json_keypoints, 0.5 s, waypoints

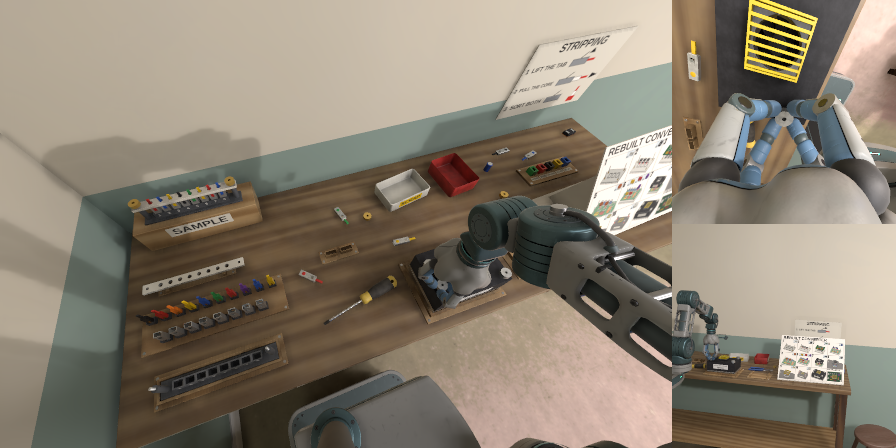R 261 339 106, 0 0 -100, -52 -85 0, 17, tips 0 -18 157, 19 0 157, 0 18 157, -18 0 157. Base. Head 70 58. Camera -36 228 696, 18 50 -85, 94 -34 0
{"arm": {"points": [261.7, 339.4, 226.4, 271.1, 355.1, 106.3, 251.7, 323.2, 106.4], "thumb": [0.0, -18.2, 156.8], "index": [18.7, 0.0, 157.3], "middle": [0.0, 18.1, 157.4], "ring": [-17.7, 0.0, 157.1]}, "base": [0.0, 0.0, 0.000], "head": [1.220, 1.012]}

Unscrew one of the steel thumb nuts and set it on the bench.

{"arm": {"points": [251.8, 337.9, 258.7, 259.3, 346.0, 138.6, 243.8, 329.2, 138.7], "thumb": [0.0, 4.8, 142.8], "index": [-16.4, 0.0, 132.8], "middle": [0.0, -17.3, 132.5], "ring": [16.5, 0.0, 133.7]}, "head": [1.219, 1.012]}
